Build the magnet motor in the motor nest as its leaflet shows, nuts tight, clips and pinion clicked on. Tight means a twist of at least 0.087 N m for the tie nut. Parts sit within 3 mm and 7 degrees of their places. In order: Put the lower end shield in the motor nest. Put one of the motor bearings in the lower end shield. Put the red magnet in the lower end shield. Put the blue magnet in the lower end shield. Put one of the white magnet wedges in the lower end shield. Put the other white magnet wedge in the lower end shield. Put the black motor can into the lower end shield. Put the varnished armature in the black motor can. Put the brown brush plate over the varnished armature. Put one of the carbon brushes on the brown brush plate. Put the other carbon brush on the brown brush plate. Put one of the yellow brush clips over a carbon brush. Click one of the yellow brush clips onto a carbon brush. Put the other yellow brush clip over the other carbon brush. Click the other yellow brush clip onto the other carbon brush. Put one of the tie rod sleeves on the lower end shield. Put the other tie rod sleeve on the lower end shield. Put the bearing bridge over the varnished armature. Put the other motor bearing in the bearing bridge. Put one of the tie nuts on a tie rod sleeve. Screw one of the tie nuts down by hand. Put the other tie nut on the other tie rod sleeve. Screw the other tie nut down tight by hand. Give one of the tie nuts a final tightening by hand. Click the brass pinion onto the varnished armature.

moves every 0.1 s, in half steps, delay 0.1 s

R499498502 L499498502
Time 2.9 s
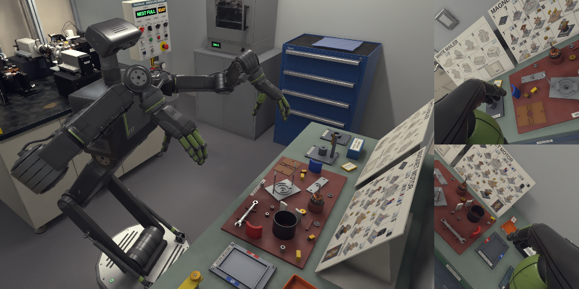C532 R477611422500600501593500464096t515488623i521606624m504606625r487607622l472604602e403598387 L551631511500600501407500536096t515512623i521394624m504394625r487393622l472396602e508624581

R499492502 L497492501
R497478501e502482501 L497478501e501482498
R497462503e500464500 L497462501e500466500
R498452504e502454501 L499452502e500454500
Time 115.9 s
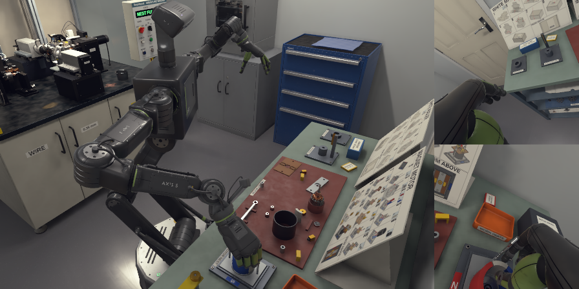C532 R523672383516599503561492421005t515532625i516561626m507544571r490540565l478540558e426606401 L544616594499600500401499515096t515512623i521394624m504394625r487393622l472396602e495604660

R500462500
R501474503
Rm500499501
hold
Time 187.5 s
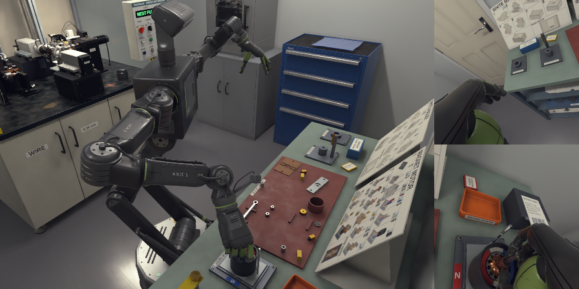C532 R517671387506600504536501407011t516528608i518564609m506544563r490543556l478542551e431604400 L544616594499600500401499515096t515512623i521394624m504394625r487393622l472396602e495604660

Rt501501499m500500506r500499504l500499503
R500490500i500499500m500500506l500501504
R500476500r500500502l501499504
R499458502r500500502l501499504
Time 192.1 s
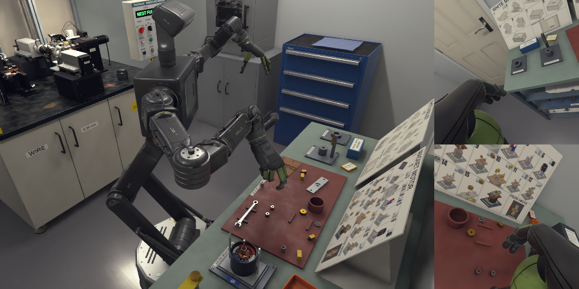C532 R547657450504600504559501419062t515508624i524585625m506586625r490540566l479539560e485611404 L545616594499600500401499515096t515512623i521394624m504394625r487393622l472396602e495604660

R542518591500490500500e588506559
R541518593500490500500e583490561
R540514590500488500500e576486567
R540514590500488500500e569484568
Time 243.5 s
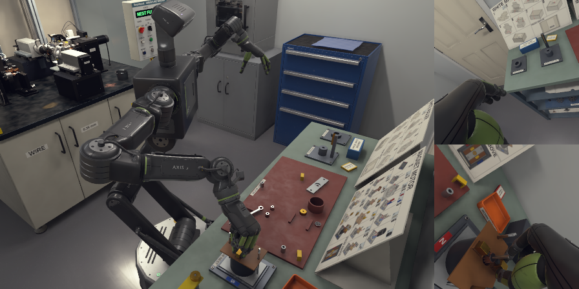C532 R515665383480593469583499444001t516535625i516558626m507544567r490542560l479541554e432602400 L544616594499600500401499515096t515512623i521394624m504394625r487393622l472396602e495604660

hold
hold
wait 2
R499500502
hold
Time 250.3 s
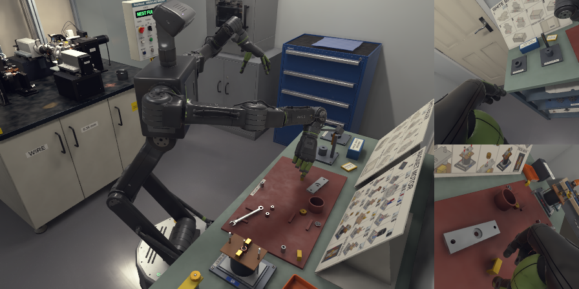C532 R585681489484598507473502404020t515523625i515571625m506544574r490540566l479539559e531617481 L545616594499600500401499515096t515512623i521394624m504394625r487393622l472396602e495604660

hold
hold
R496498498
hold
Rt500507500i500494500
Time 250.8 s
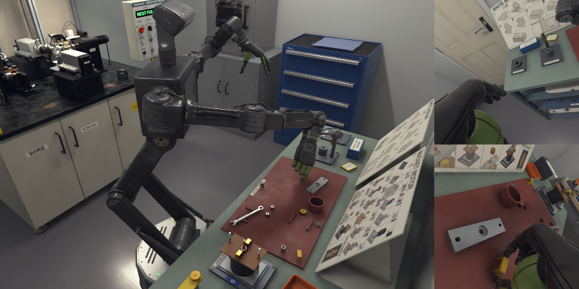C532 R585685489484598507473502404020t515523625i515571625m506544574r490540566l479539559e530619482 L545616594499600500401499515096t515512623i521394624m504394625r487393622l472396602e495604660

Ri500489500
Ri500493500
Rt499505500i500494500
Rt500512497i501490497m500500499r500500499l500500499
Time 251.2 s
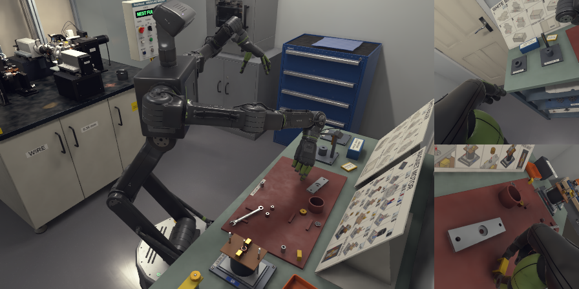C532 R585685489484598507473502404012t515528625i515564626m506544574r490540566l479539559e530619482 L545616594499600500401499515096t515512623i521394624m504394625r487393622l472396602e495604660

Rt502523492i503479492m500500497r500500497l500500497
Rt504527489i505474489
R496492498t503524491i504477491m500500497r500500497l501500497
R496486498t503523492i504478491m500500497r500500497l501501498
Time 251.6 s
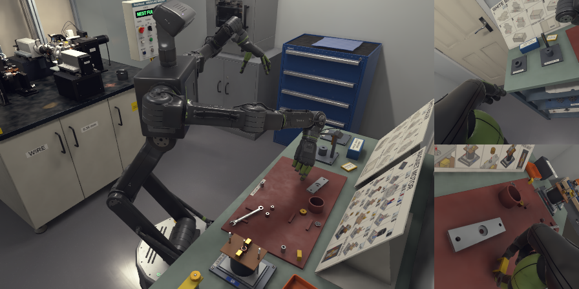C532 R585685489484598507473502404008t515530624i517563626m506544572r490540563l479539557e530619482 L545616594499600500401499515096t515512623i521394624m504394625r487393622l472396602e495604660

R496480498i503477490m500500497l501501498
R496480498m500500497r500500497l500500498
R496484498
Rt503526490i502476490m500500497r500501497l500500498
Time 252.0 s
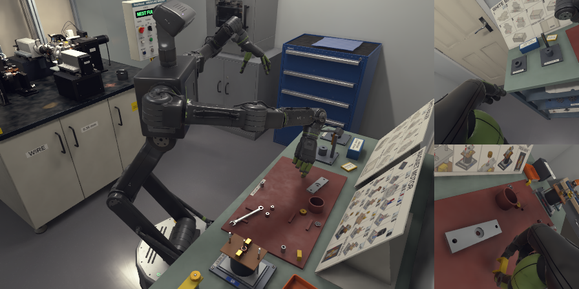C532 R585681489484598507474502404009t515530624i517563625m506544568r490540560l479540554e531617481 L545616594499600500401499515096t515512623i521394624m504394625r487393622l472396602e495604660

Rt504529488i503473488m500500497l500501498
Rm500500497
R496494498500498500500m500500497r499501498l500501499
R492472492t503528489m500501498l500501499
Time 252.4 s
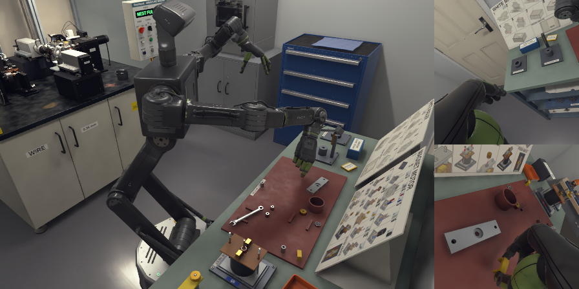C532 R585681489484598507474502404009t516530624i515563625m506544564r491541557l479541552e531616480 L545616594499600500401499515096t515512623i521394624m504394625r487393622l472396602e495604660

R487450484500494500500
R476444464501488498500t503527489i505474489r500502499e500448418
R462450445501480498500e491434397 Le497500501
R450458427500476500500t503526490i505476490r500501500e480426392
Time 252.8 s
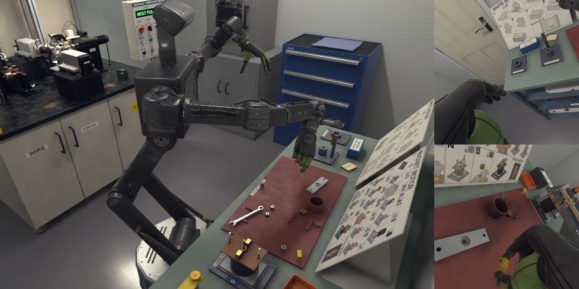C532 R581671484484599505480502402009t516530624i515563625m506545563r490543556l478541551e531610469 L545616594499600500401499515096t515512623i521394624m504394625r487393622l472396602e495604660

R442470415501472503500e470428396
R437476411501470503500e455434395
R437478411501468503500t508527489i493473487e447452398
R439478412499468502500t512526489i490473486e441464404
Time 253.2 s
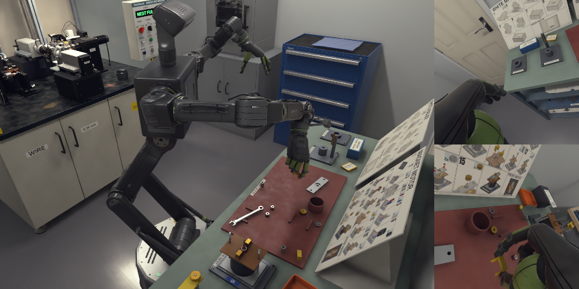C532 R569665466484599502502502400003t509535622i531560625m506545563r490543556l478542551e524594445 L545616594499600500401499516096t515512623i521394624m504394625r487393622l472396602e495604660

R440480410500468500500t516525490i494471485e431470406
R438478409500468500500t515528488i502471487
R437478411500468500500t509529488i504474489
R440480410500468500500t500527490i504477491
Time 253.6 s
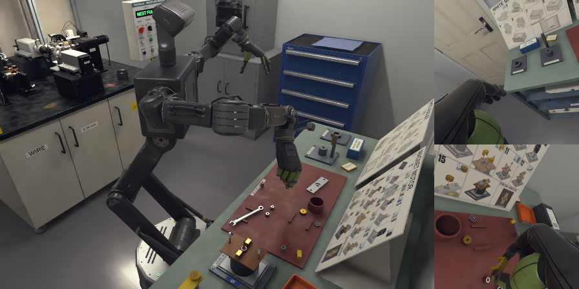C532 R557661447485599498526502404009t523530624i515562625m506545563r490543556l478542551e509588424 L545616594499600500401499515096t515512623i521394624m504394625r487393622l472396602e495604660

R440480410499468502500t496525491
R439478412499468502500
R439478412500468500500t496524491
R439480412500468500500t496523492i504477491
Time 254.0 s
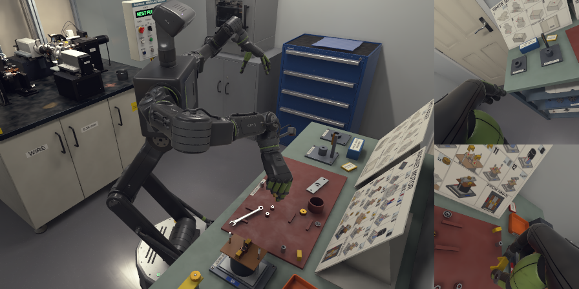C532 R544657428486599494549502413008t522531624i515563625m506545563r490543556l478542551e486588407 L545616594499600500401499515096t515512623i521394624m504394625r487393622l472396602e495604660

R439482414500468500500e355566457
R439480412500468500500
R438480409499470502500
R442492415498470499500
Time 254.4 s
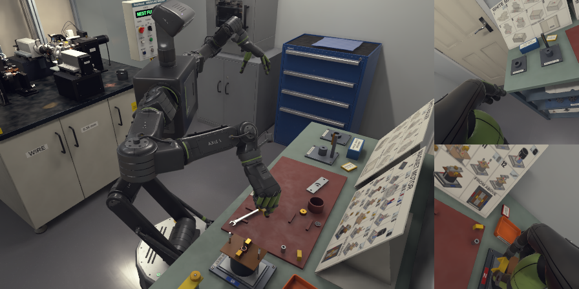C532 R532653408489599491568501427009t518530624i515563625m506545563r490543556l478542551e455600397 L544616594499600500401499515096t515512623i521394624m504394625r487393622l472396602e495604660

R445514423498472499500
R460532444500478500500e425550519
R479544472t500525491i504476490e460528512
R495534491500496500500
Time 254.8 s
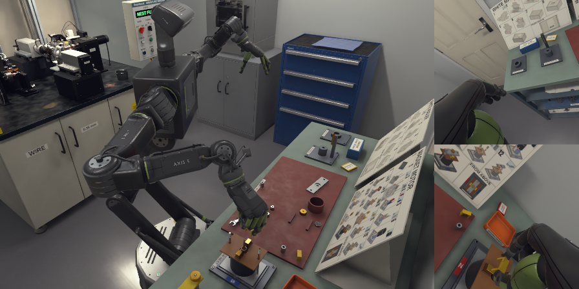C532 R522657394491599489580500440009t518530624i515563625m506545563r490543556l478542551e432613400 L544616594499600500401499515096t515512623i521394624m504394625r487393622l472396602e495604660

R500516500
hold
hold
hold
hold
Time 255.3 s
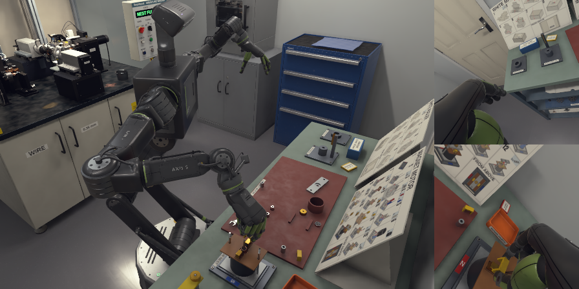C532 R522660393491599488581500441009t517530624i515563625m506545563r490543556l478542551e431614400 L544616594499600500401499515096t515512623i521394624m504394625r487393622l472396602e495604660

hold
R503498503
hold
hold
hold
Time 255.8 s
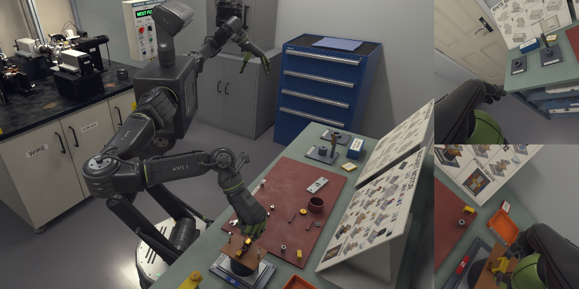C532 R522660394491599488581500441009t517530624i515563625m506545563r490543556l478542551e431614400 L544616594499600500401499515096t515512623i521394624m504394625r487393622l472396602e495604660

R499504502493494506500t500525491i505475490
R499512502487488510500
R499516502491490507500
R499516502t509527489i492475487
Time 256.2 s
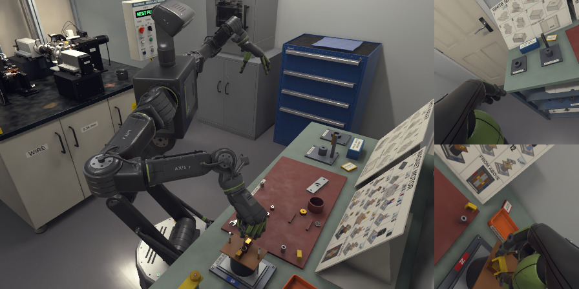C532 R522662393488598482584500445004t509533623i530559625m506545563r490543556l478542551e432613400 L544616594499600500401499515096t515512623i521394624m504394625r487393622l472396602e495604660

R497520501499498502500t515525490i490475487
R496522500t519525490i493474486
Rt520529488i502474488
R493516495t512530488i503477490
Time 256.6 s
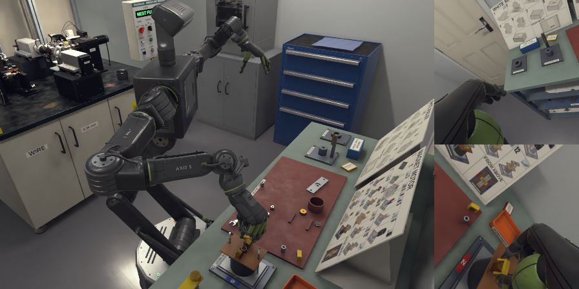C532 R522664394488597481584500446010t515528625i517561624m506545563r490543556l478542551e433613400 L544616594499600500401499515096t515512623i521394624m504394625r487393622l472396602e495604660

Rt503528489i503480492
Rt496525491i503481493
Rt495525491
Rt496527490i504477491
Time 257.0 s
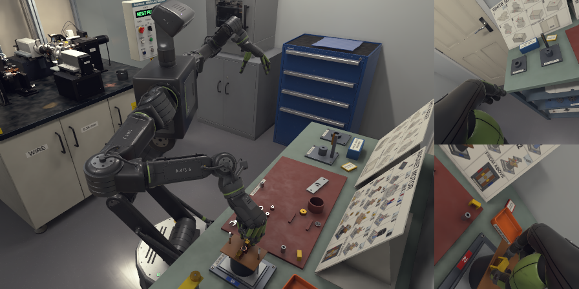C532 R522665394488597481584500446009t522530624i515562625m506545563r490543556l478542551e432613400 L544616594499600500401499515096t515512623i521394624m504394625r487393622l472396602e495604660

Rt498526490
hold
hold
R500506500t499525491
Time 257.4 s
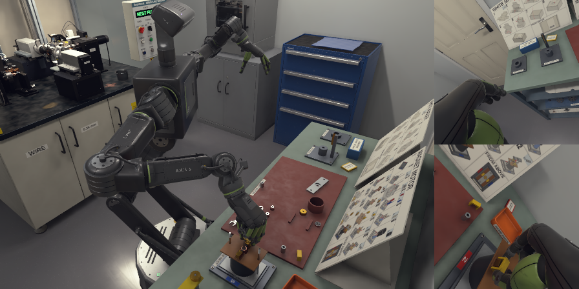C532 R522665394488597481584500446009t520530624i515563625m506545563r490543556l478542551e432613400 L544616594499600500401499515096t515512623i521394624m504394625r487393622l472396602e495604660

R500510500
R498514499
R499518497
R499518497
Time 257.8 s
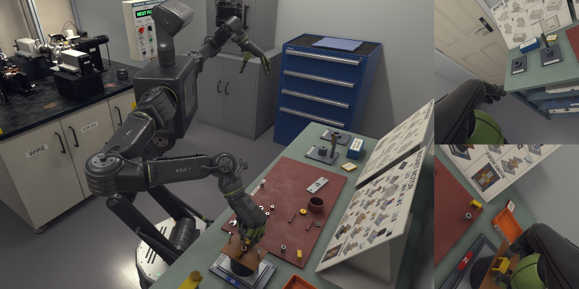C532 R522666394488597481584499446010t518529624i515562625m506545563r490543556l478542551e433612400 L544616594499600500401499515096t515512623i521394624m504394625r487393622l472396602e495604660

R497518497
Rt500528489i504476490
hold
R497512497t501529489i503475489
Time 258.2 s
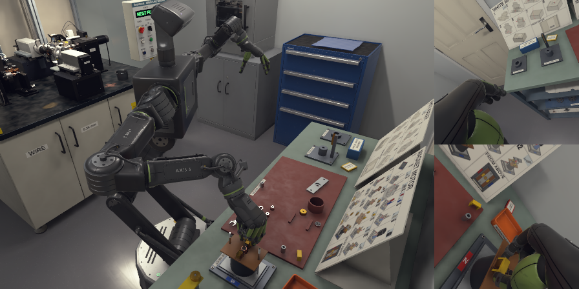C532 R522666393489597480584499446010t516529624i522562625m506545563r490543556l478542551e433612400 L544616594499600500401499515096t515512623i521394624m504394625r487393622l472396602e495604660

R497504501t506530488i495474487
R497498501t509530488i498473487
R498492499i505473488
R500490500
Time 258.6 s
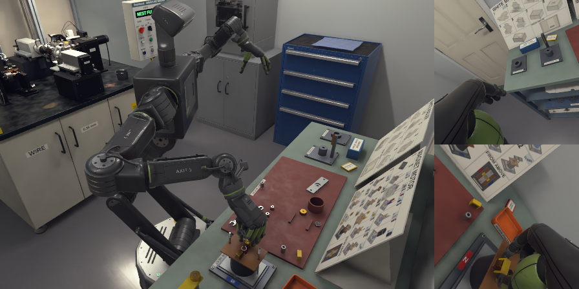C532 R522666393488597481584500446009t514529624i517562625m506545563r490543556l478542551e433612400 L544616594499600500401499515096t515512623i521394624m504394625r487393622l472396602e495604660

R500488500i503472487
hold
R499494502i503472487
hold
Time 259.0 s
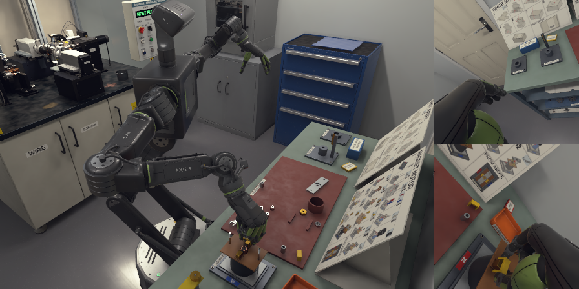C532 R522664393488597481584500446009t516529624i518562625m506545563r490543556l478542551e432612400 L544616594499600500401499515096t515512623i521394624m504394625r487393622l472396602e495604660

hold
hold
R500492500
R500488500
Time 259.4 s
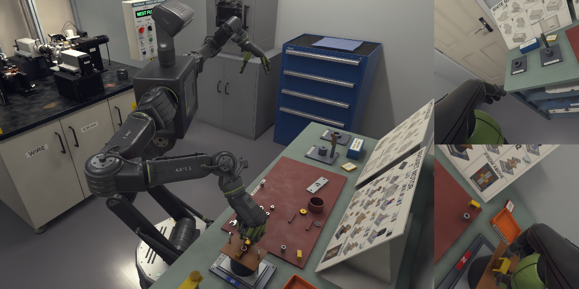C532 R522664393488597481584500446010t517529624i516562625m506545563r490543556l478542551e432612400 L544616594499600500401499515096t515512623i521394624m504394625r487393622l472396602e495604660

hold
hold
hold
R503502499502500510500
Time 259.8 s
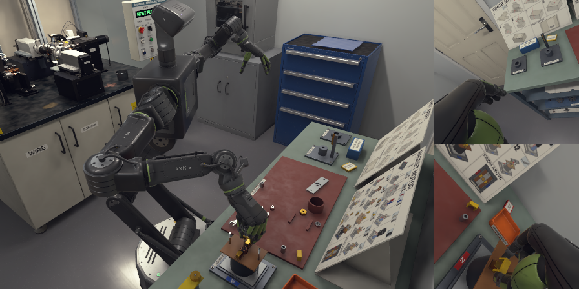C532 R522663393488597481584500446010t517529624i516562625m506545563r490543556l478542551e432612400 L544616594499600500401499515096t515512623i521394624m504394625r487393622l472396602e495604660

R505506498506500518500
R507510499505500515500t503530488
R503512499503500508500
R500512500
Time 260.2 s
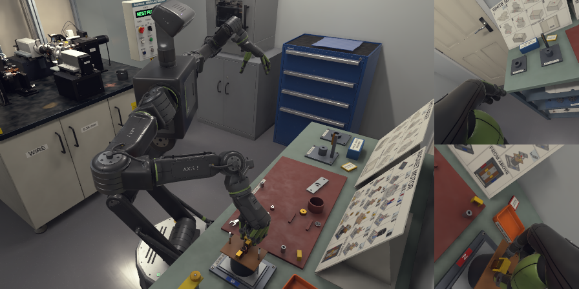C532 R523665393479596484584510446010t517529624i516562625m506545563r490543556l478542551e437610398 L544616594499600500401499515096t515512623i521394624m504394625r487393622l472396602e495604660

R499508502
R499504502
hold
hold
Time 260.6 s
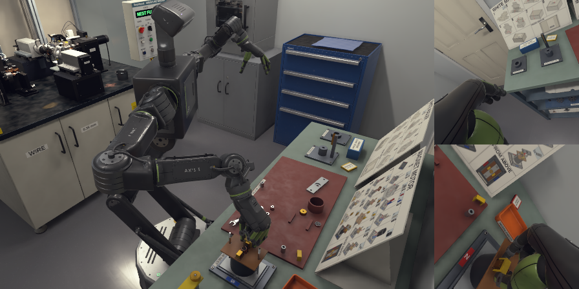C532 R523666393478596485584510446010t516529624i516562625m506545563r490543556l478542551e438609398 L544616594499600500401499515096t515512623i521394624m504394625r487393622l472396602e495604660

R498508499
R497514501
R497520501
R498526499
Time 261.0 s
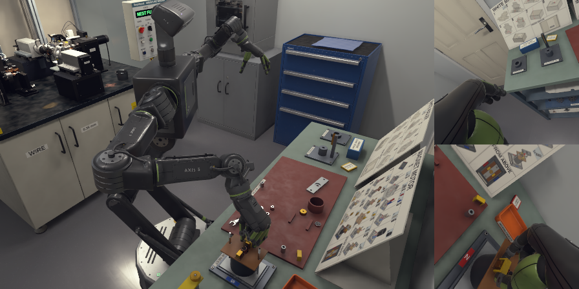C532 R523666393479596484584509446010t516529624i516562625m506545563r490543556l478542551e438609398 L544616594499600500401499515096t515512623i521394624m504394625r487393622l472396602e495604660

R496528498t503531488
R496528498
hold
hold
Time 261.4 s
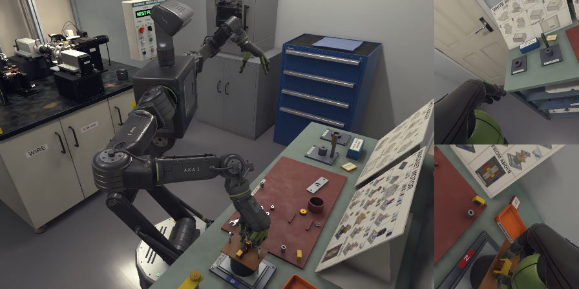C532 R523667393480597483584508446010t514528624i516561624m506545563r490543556l478542551e439609398 L544616594500600500401500515096t515512623i521394624m504394625r487393622l472396602e495604660

R494522500
R494514500
R496506498
R496498498
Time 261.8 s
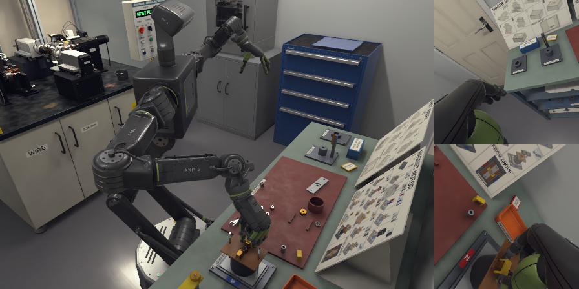C532 R523666393479596484584509446010t514528624i516561624m506545563r490543556l478542551e438609398 L544616594499600500401499515096t515512623i521394624m504394625r487393622l472396602e495604660

R496496498501500503500
R497494501
R497492501
hold
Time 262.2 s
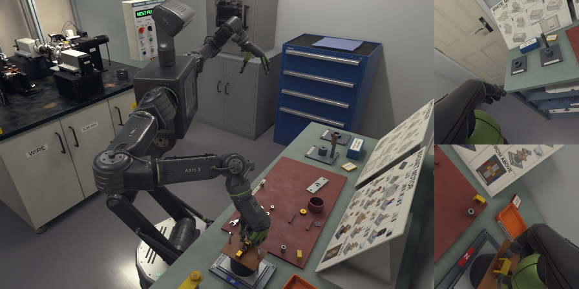C532 R523666393478596485584511446010t514529624i516562625m506545563r490543556l478542551e438609398 L544616594499600500401499515096t515512623i521394624m504394625r487393622l472396602e495604660

hold
R500496500
hold
hold
